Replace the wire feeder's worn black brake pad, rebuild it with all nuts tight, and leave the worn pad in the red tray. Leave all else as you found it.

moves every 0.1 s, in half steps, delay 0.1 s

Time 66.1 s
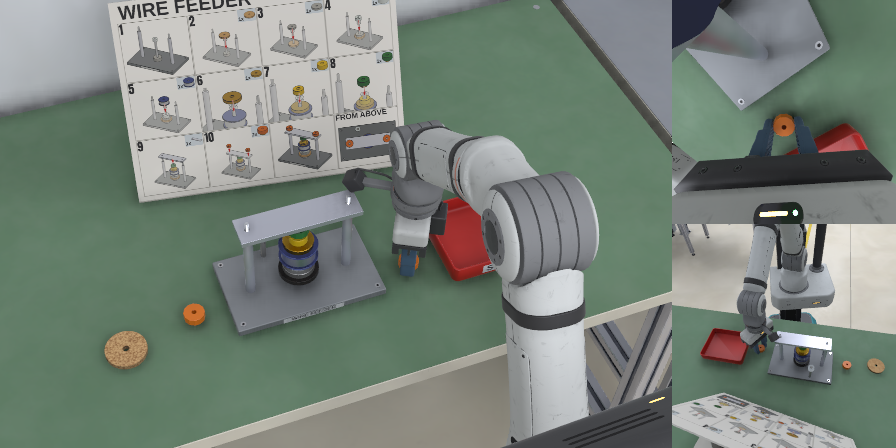C549 R529808498500600500514500599028e551698425

hold
hold
R500500500500500500512
hold
hold
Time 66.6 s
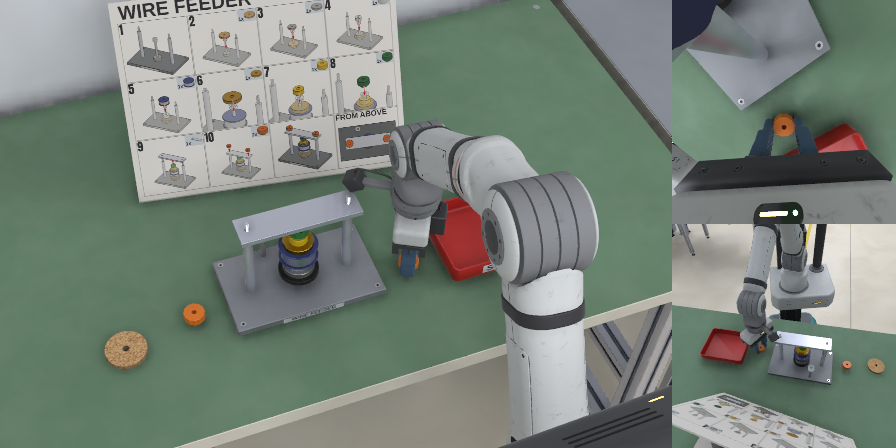C549 R529808498500600500514500599032e551698425

hold
hold
hold
R500466500500500500519
R501430498
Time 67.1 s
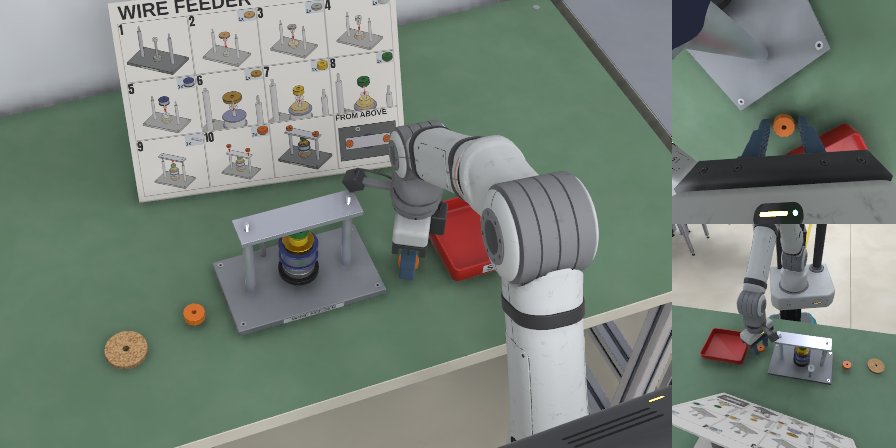C549 R529808498500600499514501599040e551698425

R501400498500504500500
R499394497500518500500
R492396498500556500500
R484404496500594500500
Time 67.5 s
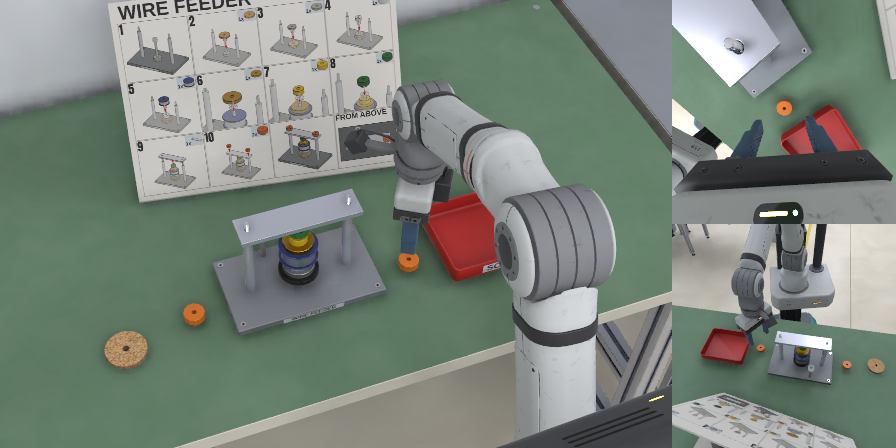C549 R529788498500600500524500597059e553694417

R469416495500614500500
R453424491500618500500
R437436487500618500500
R426450486500618500500
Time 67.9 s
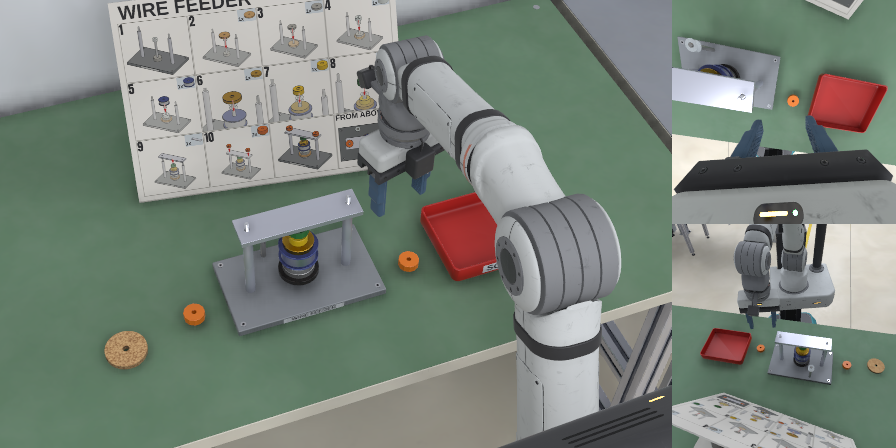C549 R523773497500600500581500559059e553692412

R419466487500618500500
R413478485499618502500
R411494485499618502500
R412508483500618500500
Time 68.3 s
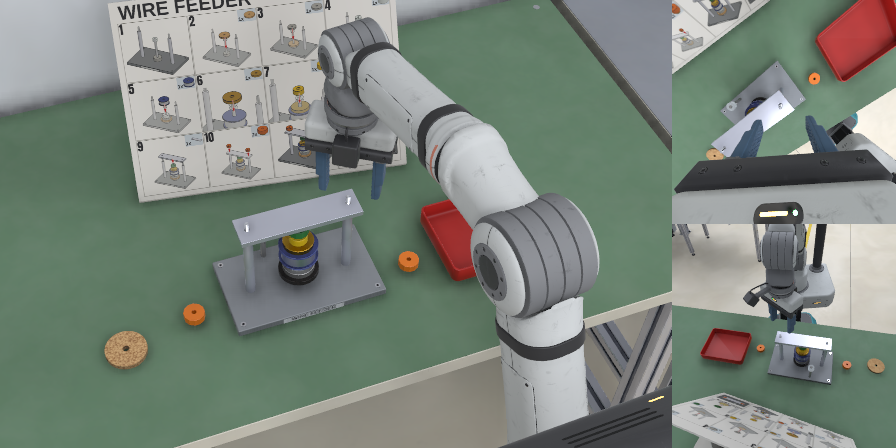C549 R507764494501600500598499479059e548693412

R420530485502618501500
R432546487502612501500
R461550493501576503500
R485546499499536502500
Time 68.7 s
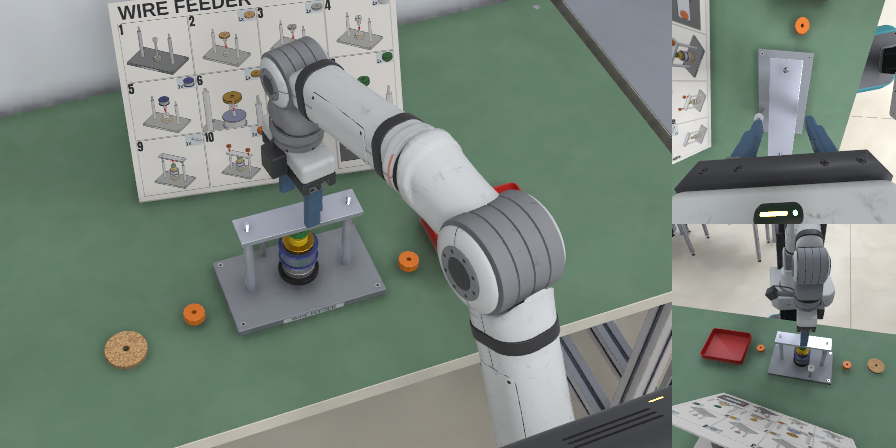C549 R490770491501600500550500414059e541696415

R500526500
hold
R500500500
hold
R500500500500500500460
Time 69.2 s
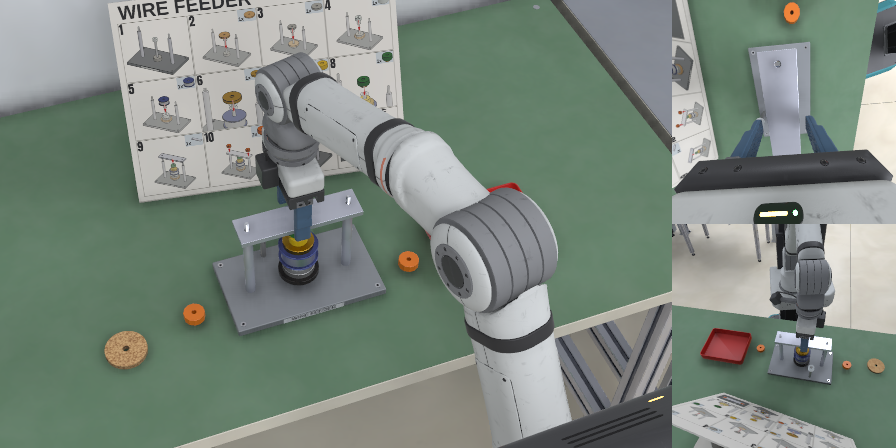C549 R488776491500600500536499407059e540697416

R500500500500500500460
R500500500500500500460
R500500500500500500460
R500500500500500500460
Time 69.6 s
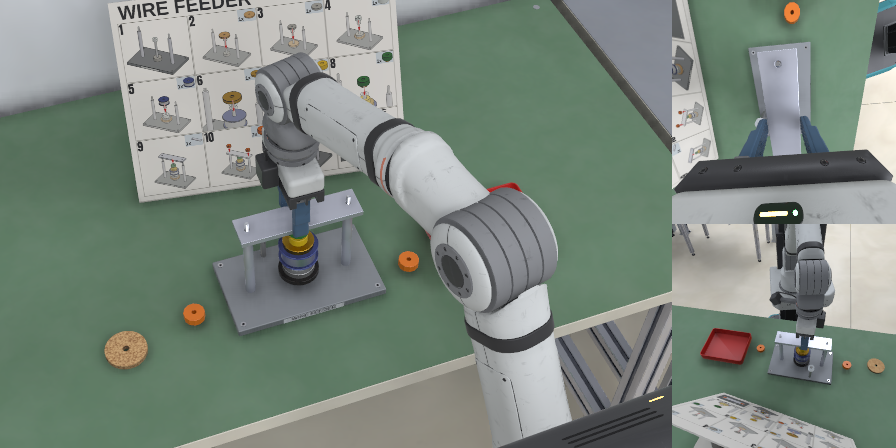C549 R488776491500600500536499407044e540697416

R500500500500500500490
R500500500500500500490
R500500500500500500490
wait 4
R500486500
R501470498
R501452498
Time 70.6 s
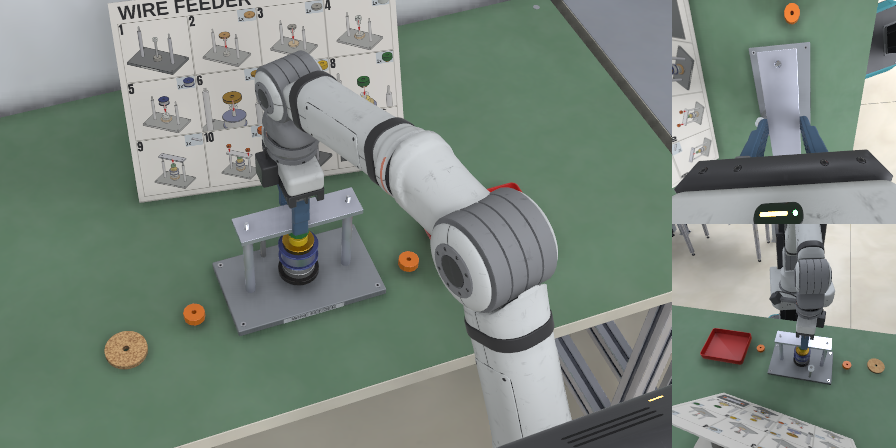C549 R488774491500600499536499407044e540697416

R498444495
R482452475500498500500
R462470448500496500500
R446500426500494500500
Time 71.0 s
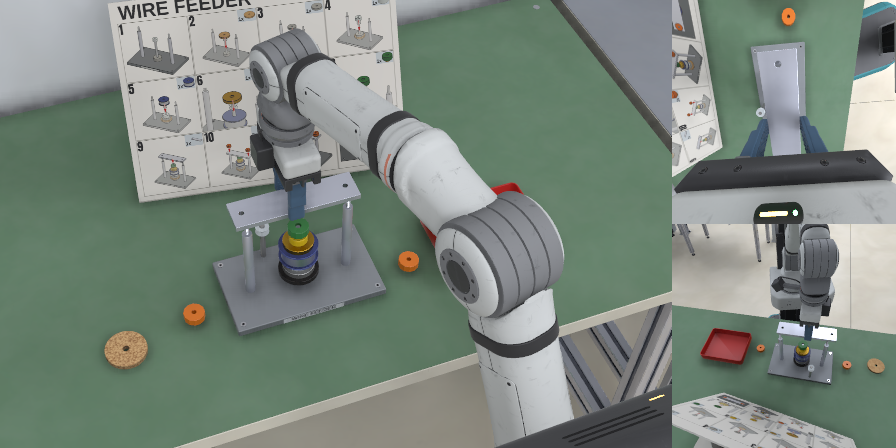C549 R486765487500600500537500407044e540696414

R440524416500494500500
R437540414500494500500
R437546414500494500500
R439554418500494500500
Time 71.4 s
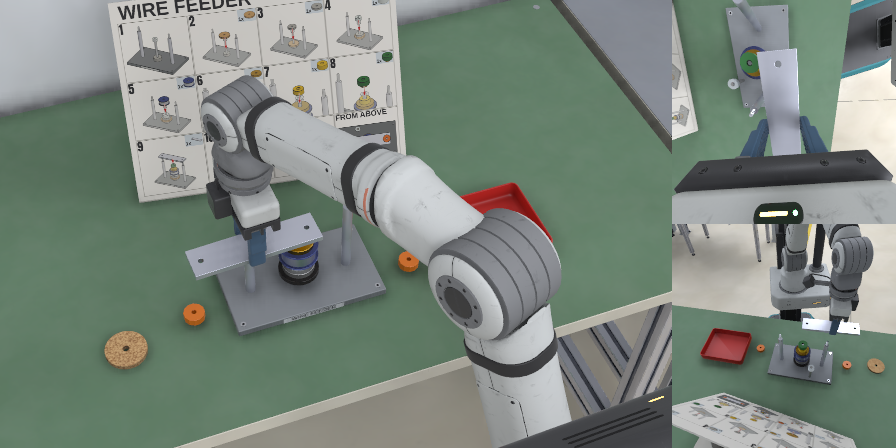C549 R474770470501600500541500409044e538694407

R442560422499494502500
R444566425499494502500
R449572430
R453580435500494500500
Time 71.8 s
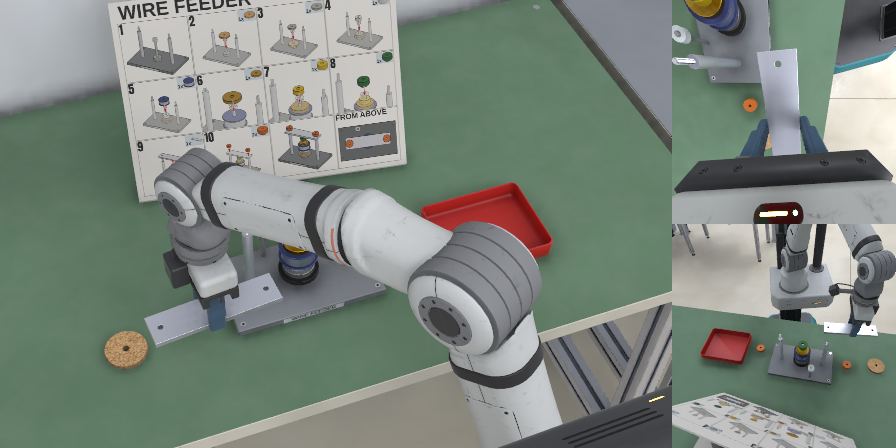C549 R463781456500600500544500410044e534694403

R458586442500494500500
R468592458499494502500
R478590473499496502500
R490570488
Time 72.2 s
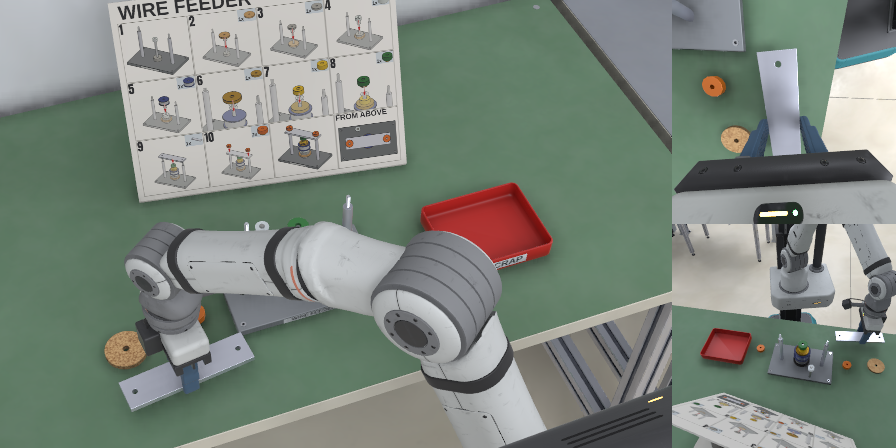C549 R454802443500600500548500412044e525697403

R497542496500498500500
R500516500
hold
hold
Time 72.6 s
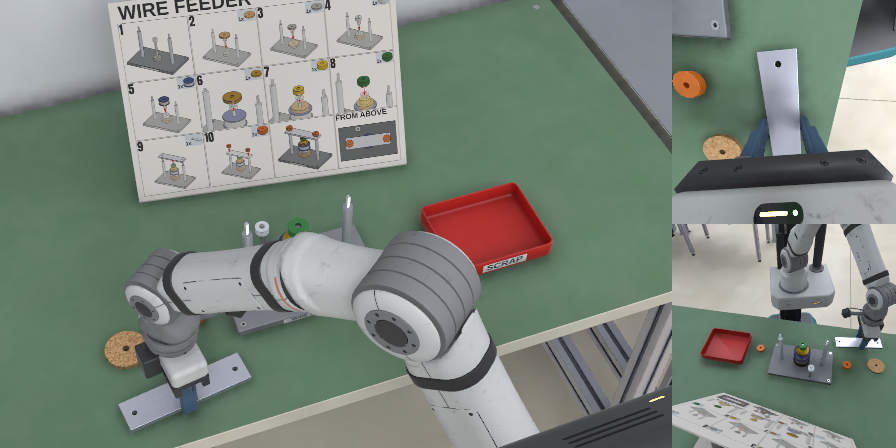C549 R453809442500600500549500413044e521700404

R500498500
hold
hold
hold
R500500500500500500512
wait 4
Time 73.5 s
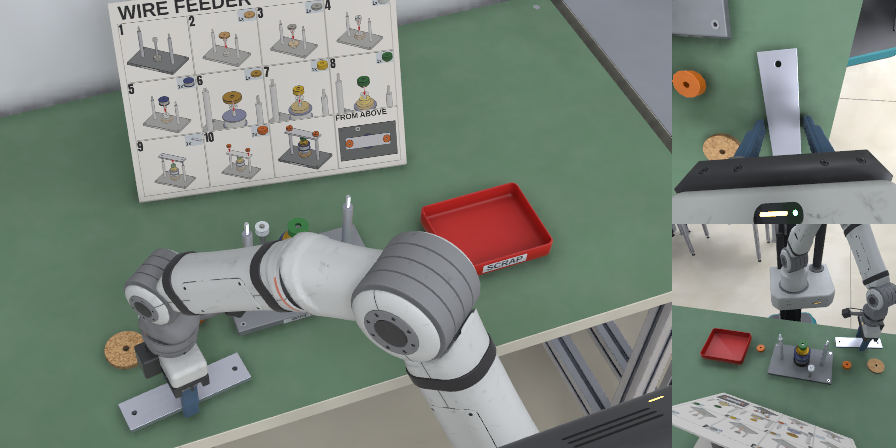C549 R453809442500600500549500413056e521700404

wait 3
R504466502500514500489
R508432506500528500500
R517408520500536500500
R527406535500540500500
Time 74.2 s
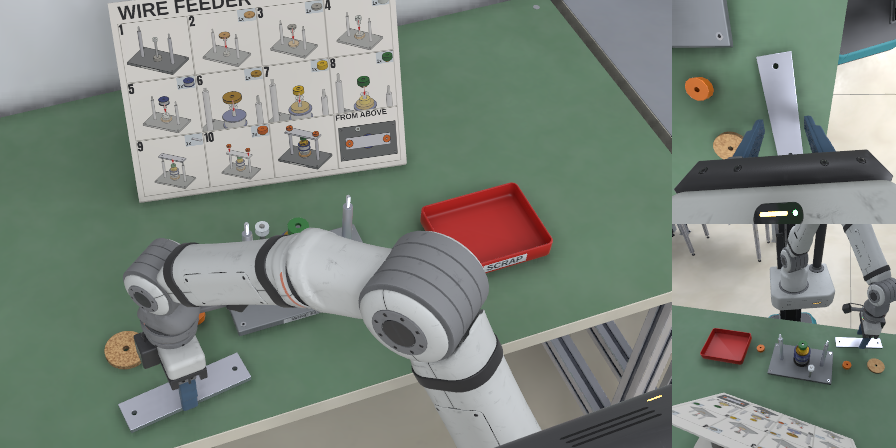C549 R453805443500600500543500410056e524698403

R536408548500542500500
R545414556500544500500
R550424565500544500500
R553432571500542500500
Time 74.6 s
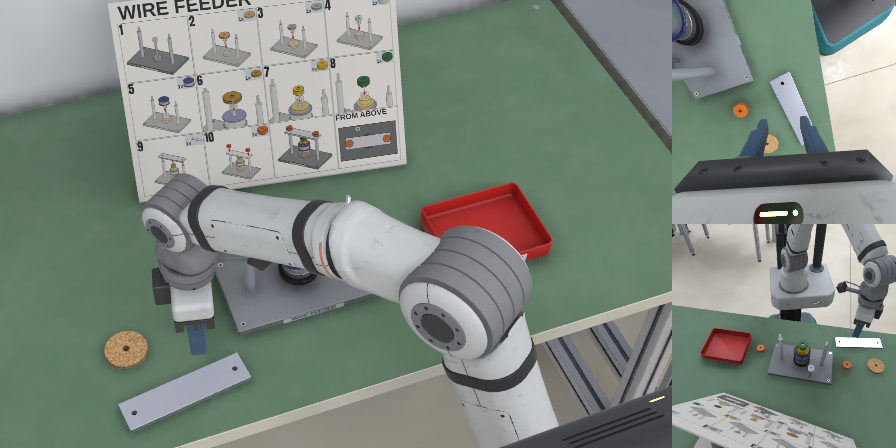C549 R459786450500600500516500401045e533694402

R557440576501542498500
R561446577501542498500
R561456582501542498500
R563468586500542500500
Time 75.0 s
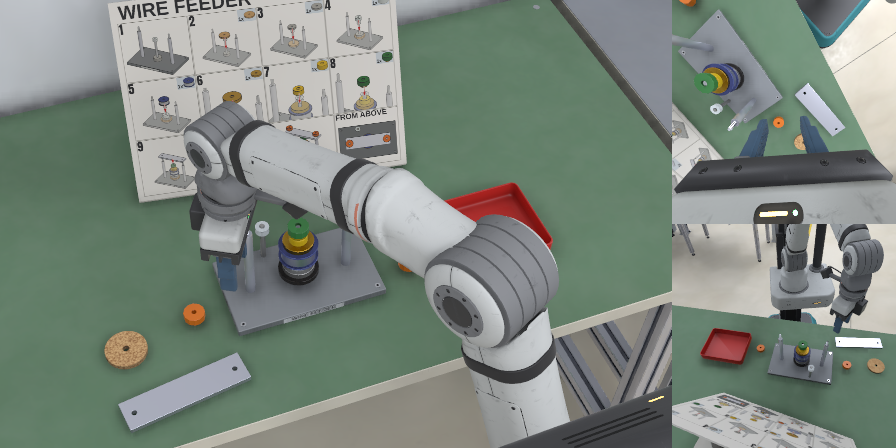C549 R472771467500600500481500402045e538693405

R565490586500544500500
R564514584501544498500
R550548567501542498500
R532572546501538498500
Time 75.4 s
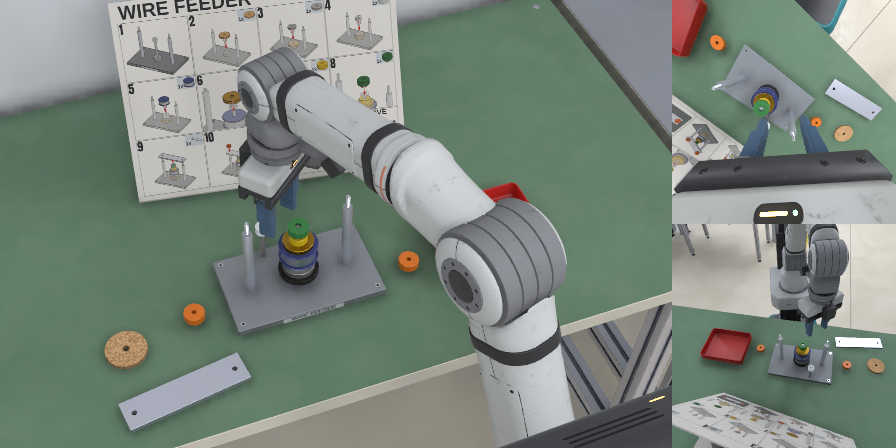C549 R485768485500600499451500413045e540695412

R516570522500530500500
R505552507502520501500
R502526501502510501500
hold
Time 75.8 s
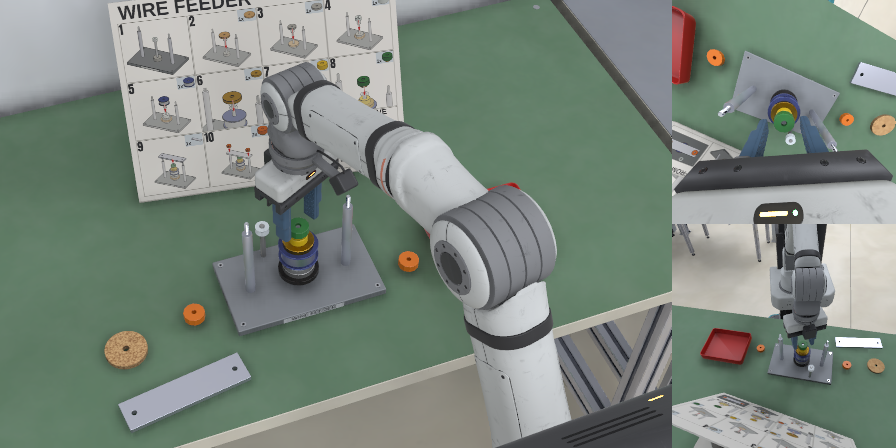C549 R490780492500600499434499425045e539697417

hold
R499500497501450498474
R499500497501400498500
R499498497500378500500
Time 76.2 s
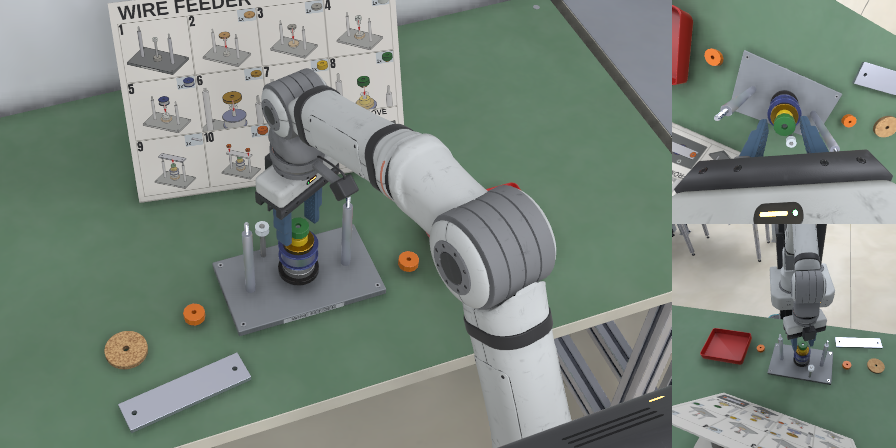C549 R490783491500600500442500419045e539697417

R500498500498376499500
R502498501498376499500
R500498500500374500500
R500498500499374502500
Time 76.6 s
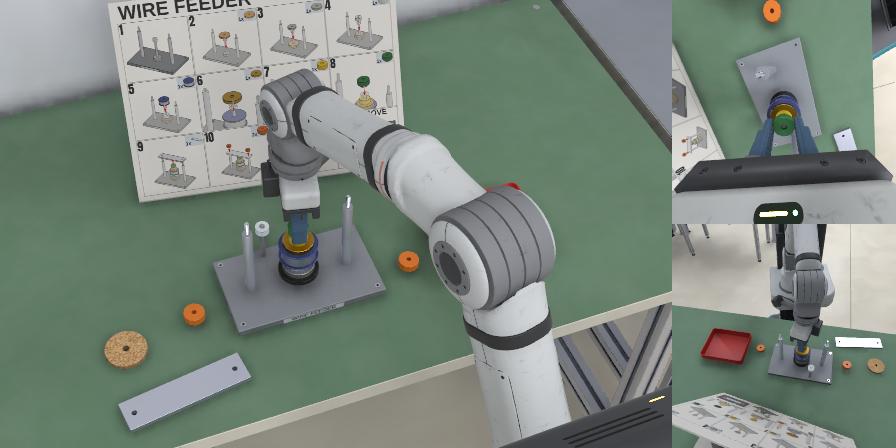C549 R490782491501600500526500403029e539697417

R500498500500374500500
R500498500500376500500
R500498500500376500500
R500498500500374500500
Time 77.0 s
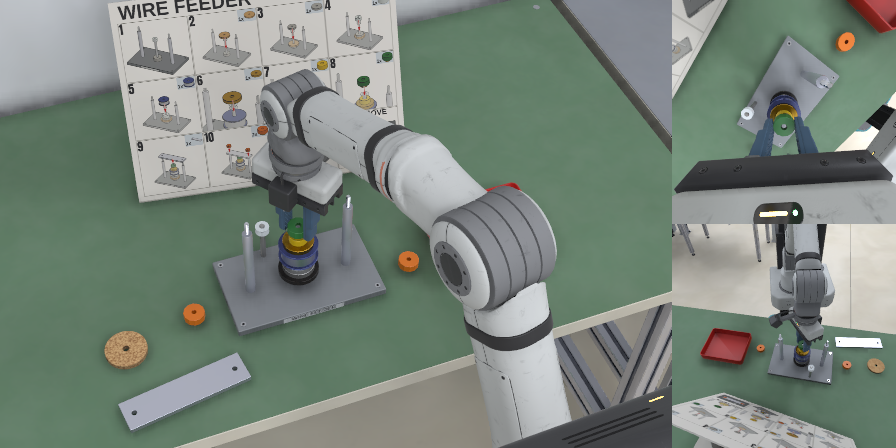C549 R490782491500600500591500460028e539697417

R500498500498374499500
R499498502498376499500
R499498502500376500500
R499498502500376500500
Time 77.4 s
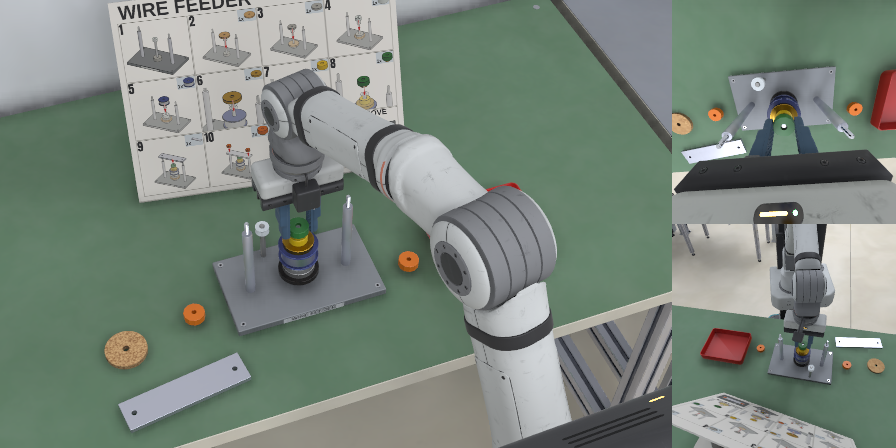C549 R490782491500600500589500546028e539697417

R499496502500374500500
R497496501500374500500
R498496499500376500500
R498496499500376500500
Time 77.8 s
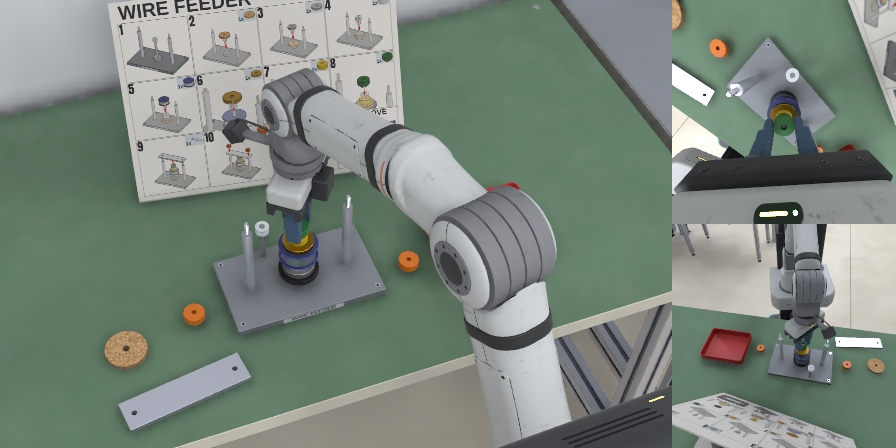C549 R490782491500600500519500598028e539697417

R498496499500376500500
R498496499500374500500
R498496499500374500500
R498496499500376500500
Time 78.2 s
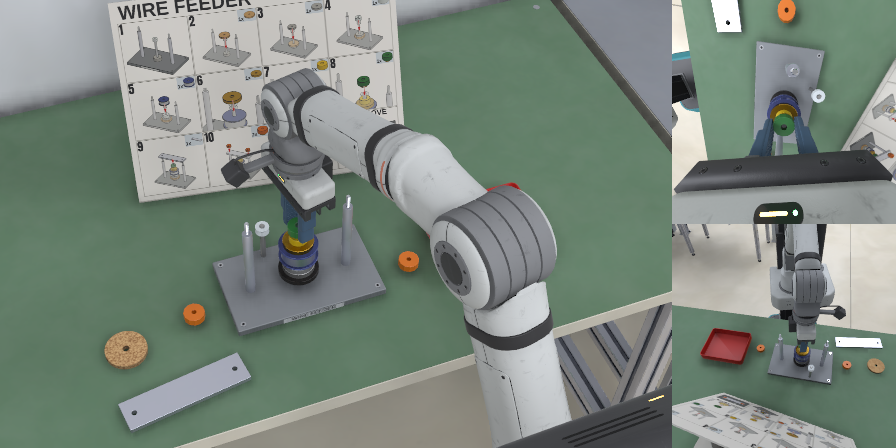C549 R490782491500600500445500583028e539697417

R498496499500376500500
R498494499498376499500
R498494499498384499500
R498494499500424500500
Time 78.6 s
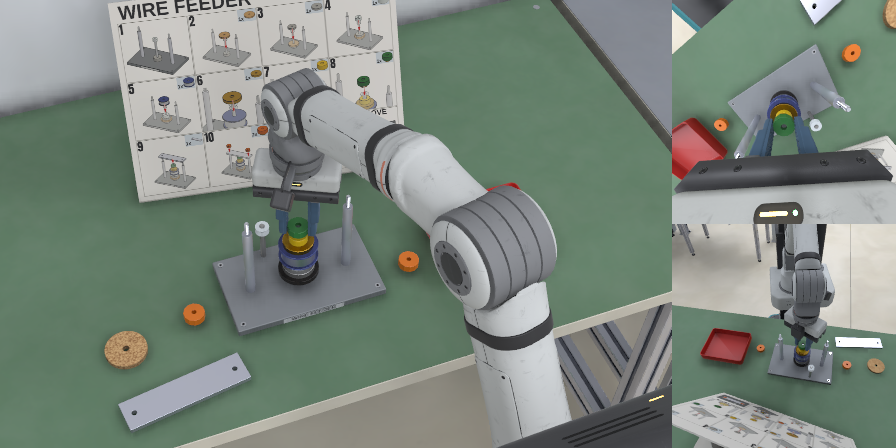C549 R490782491500600500400500498028e539697417

hold
R500494500500494500500
hold
hold
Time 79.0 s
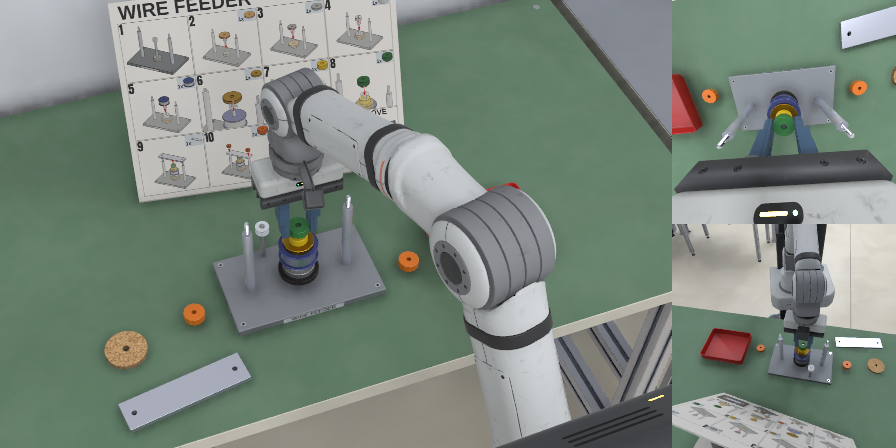C549 R490782491500600500406500465028e539697417

R500498500500550500510
R500500500500600500509
R500500500500624500500
R501502498500624500500
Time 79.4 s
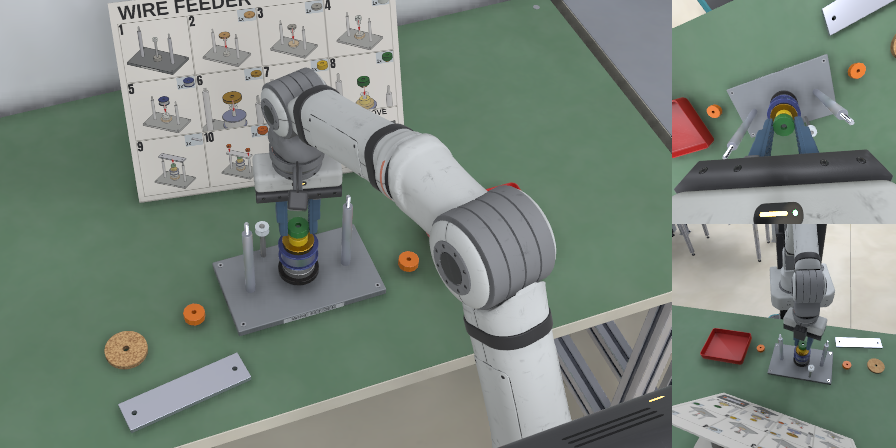C549 R490782491500600500401500487029e539697417

R501502498500624500500
R501500498501626498500
R500500500501626498500
R500500500500624500500
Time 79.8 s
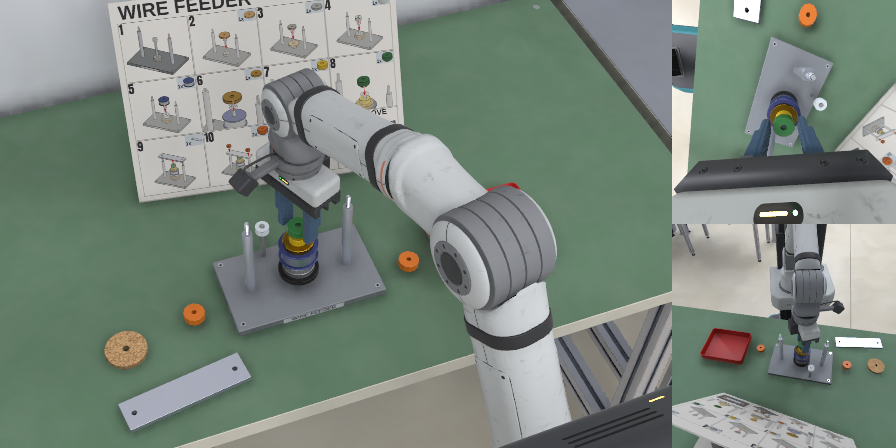C549 R490782491500600500427500569037e539697417

R500500500500624500500
R500500500500624500500
R498500499500624500500
R500500500500624500500
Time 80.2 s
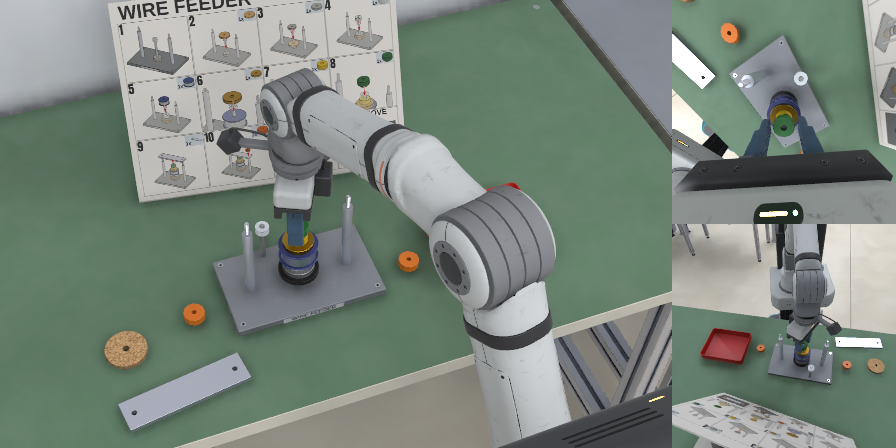C549 R490782491501600500519500598037e539697417

R500500500500624500500
R500498500500626500500
R500498500502626501500
R501500498502624501500
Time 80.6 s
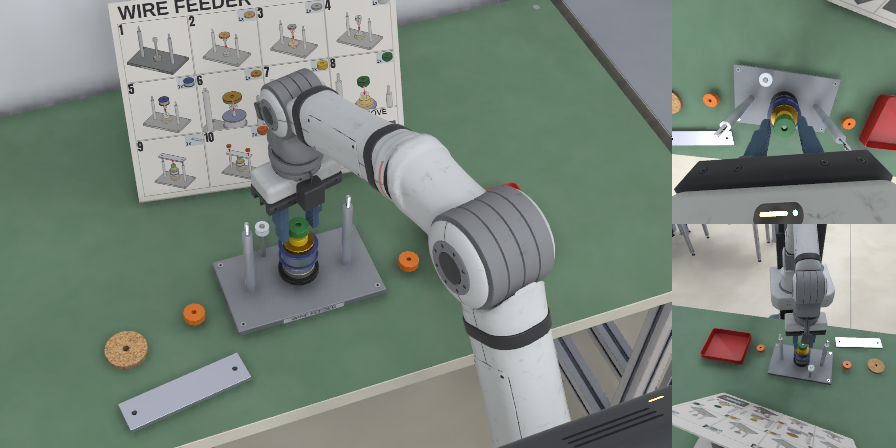C549 R490782491500600499589500546037e539697418

R501500498500624500500
R500500500500624500500
R500500500500624500500
R500500500500624500500
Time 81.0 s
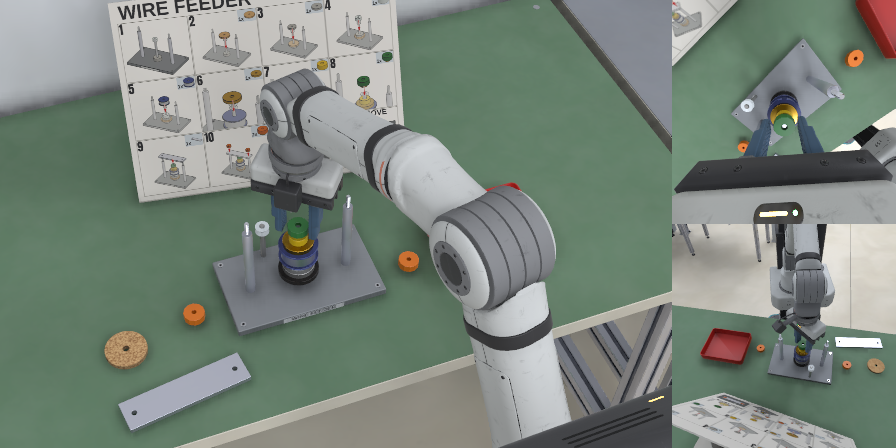C549 R490782491500600500595500470037e539697417

R500498500500626500500
R500498500500626500500
R500500500502624501500
R502500501502624501500
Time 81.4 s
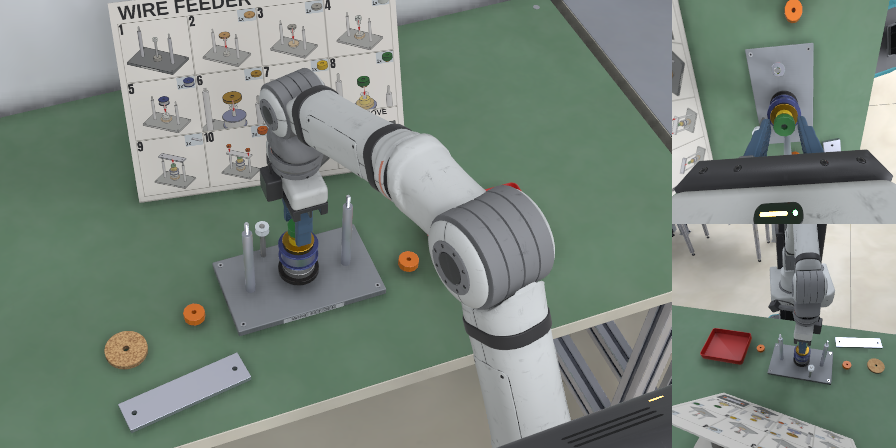C549 R490782491501600499526499403037e539697418

R500500500500624500500
R501498498500616500500
R500500500500574500500
R500500500500530500500
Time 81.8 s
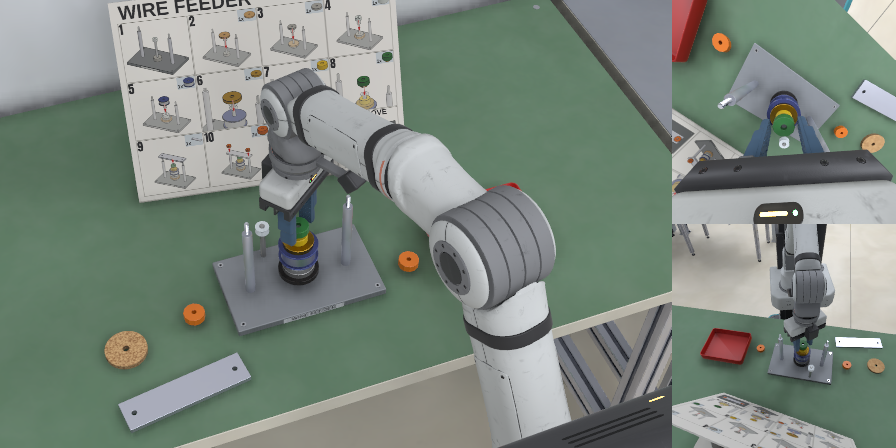C549 R490782491500600500443500418037e539697417

R500500500
hold
hold
hold
R500500500500450500481
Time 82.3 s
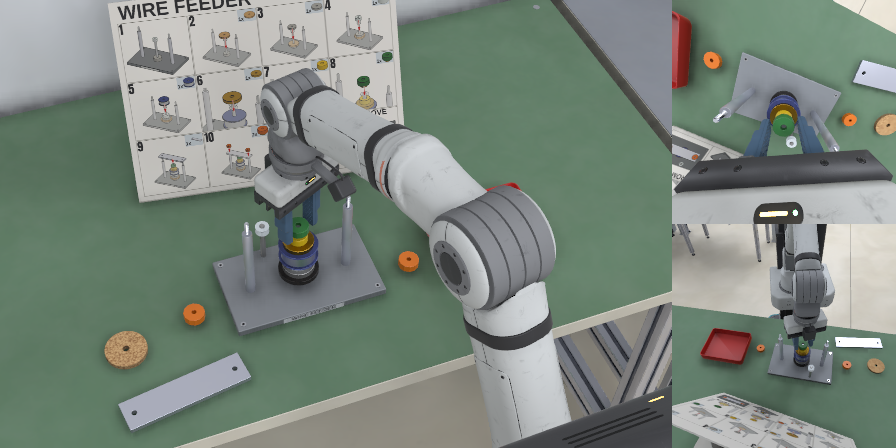C549 R490782491500600500432500427037e539697417

R500498500500400500500
R500498500500378500500
R500498500500376500500
R500498500500374500500
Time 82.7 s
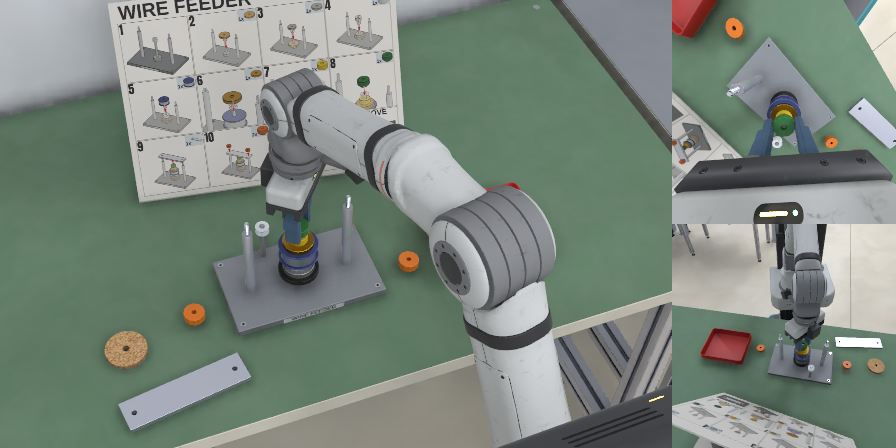C549 R490782491500600500481500402029e539697417

R500498500500374500500
R500498500500376500500
R500498500500376500500
R500498500500376500500
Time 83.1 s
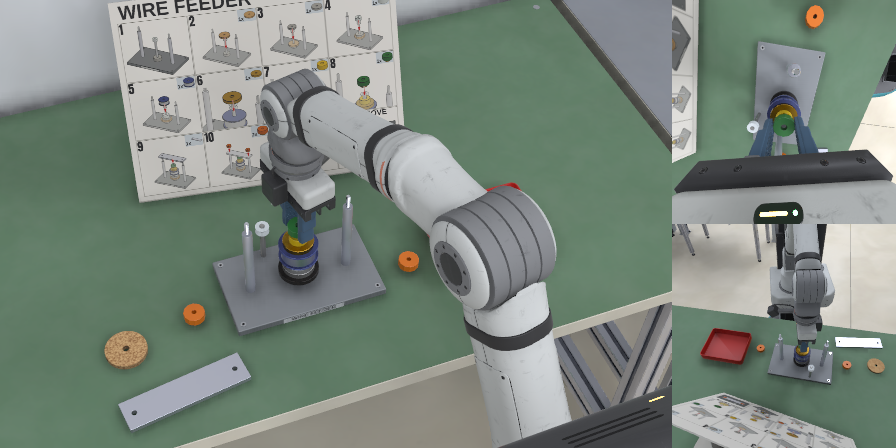C549 R490782491500600500565500424029e539697417

R500498500500376500500
R500496500498376499500
R500496500498374499500
R500496500500374500500
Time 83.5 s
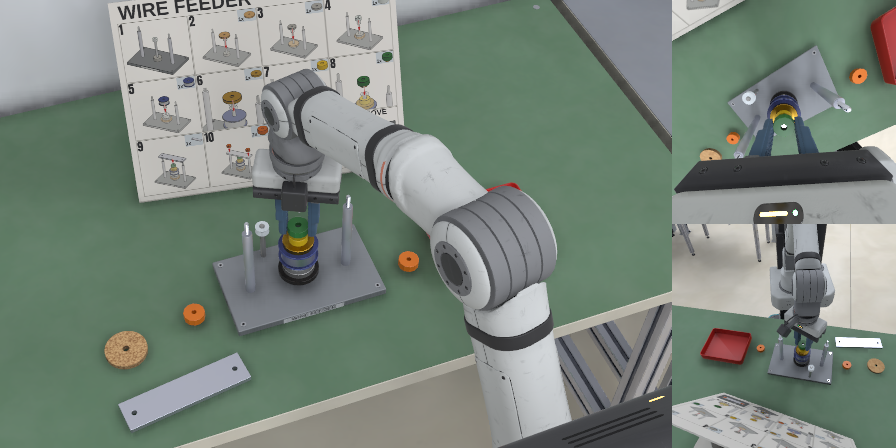C549 R490782491500600500600500503029e539697417

R500496500500376500500
R500496500500376500500
R500496500500376500500
R500496500500374500500
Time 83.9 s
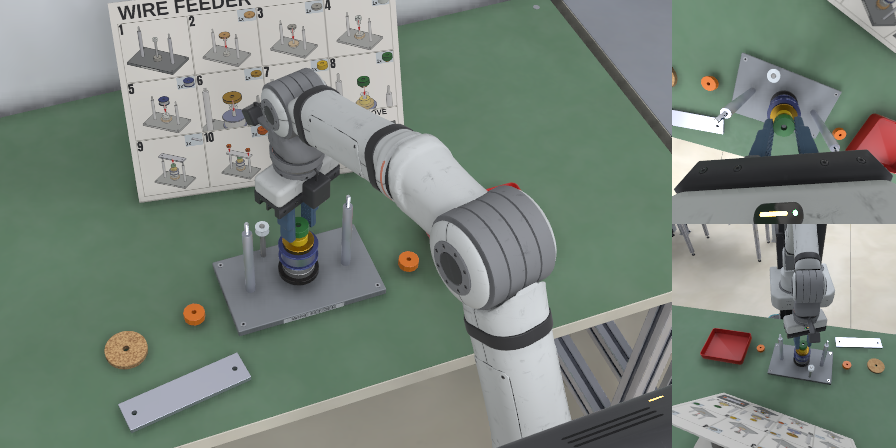C549 R490782491500600500560500580029e539697417

R500496500500374500500
R500496500500376500500
R500494500500376500500
R500494500500376500500
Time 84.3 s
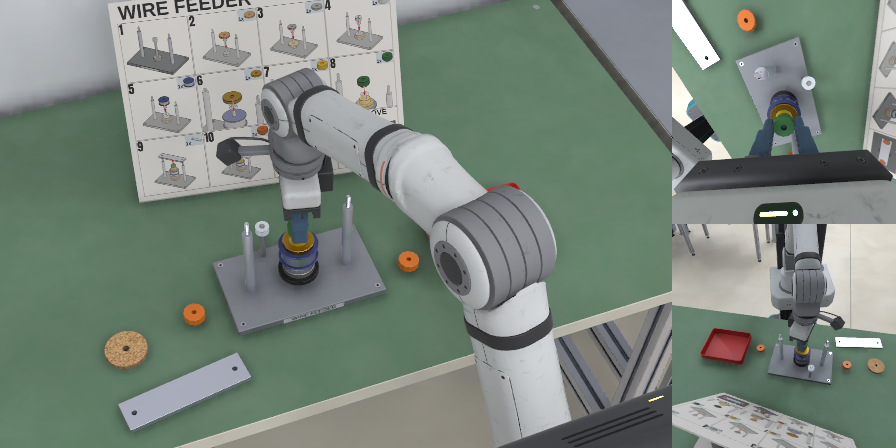C549 R490782491500600500475500597029e539697417

R500494500500376500500
R500494500500374500500
R500494500500374500500
R500494500500376500500
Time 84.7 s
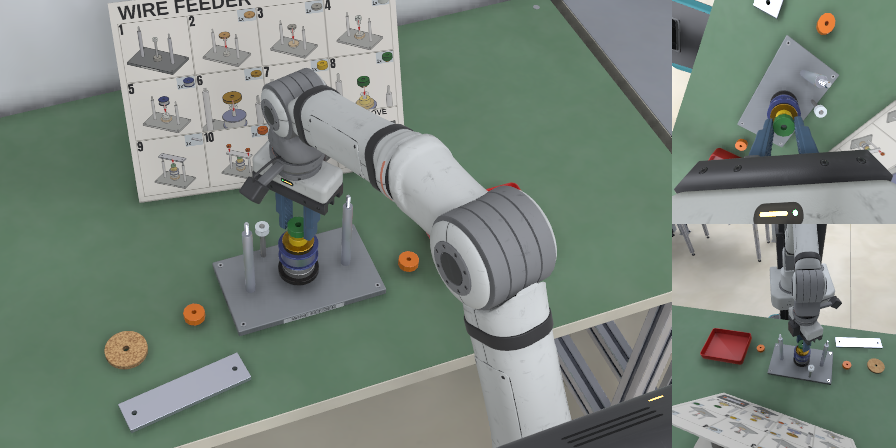C549 R490782491500600500409500541029e539697417

R500494500500384500500
R500494500500424500500
hold
hold
